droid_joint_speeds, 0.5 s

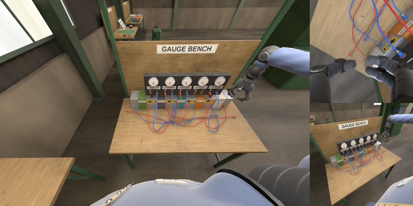R joints 109 80 -116 94 -80 -5 78, 649 -761 291, 7 -12 -99, 90 43 1, 23, tips 0 -23 159, 15 22 160, -15 22 160. Torso joints 923. Base. Camera 134 -22 889, 67 -9 -73, -14 -99 -1

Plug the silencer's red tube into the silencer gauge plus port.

[-0.22, -0.01, -0.09, -0.39, 0.27, 0.07, 0.14, 0.85, 0.000, 0.000, 0.000, 0.000, 0.000, 0.000, 0.000, 0.000, 0.000, 0.002, 0.000, 0.000, 0.000]
